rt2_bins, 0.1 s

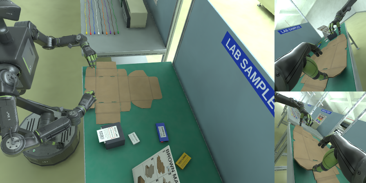R 429 -163 83, 27 54 -80, 33 73 61, 68, tips 10 -3 123, 23 80 126, 7 80 125, -10 40 66, -21 39 59. L 429 146 84, 25 -54 -80, -32 73 -60, 67, tips 10 1 124, 23 -80 125, 6 -80 125, -10 -40 66, -21 -39 59. Base. Camera 531 -945 1117, 15 62 -77, 99 -12 10

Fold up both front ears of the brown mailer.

0 126 142 133 130 127 129 113 126 121 129 128 126 128 127 126 128 128 128 127 128 128 128 127 114 133 127 126 127 120 127 130 128 128 128 128 128 128 128 128 128 128 128 128 128 128 128 128
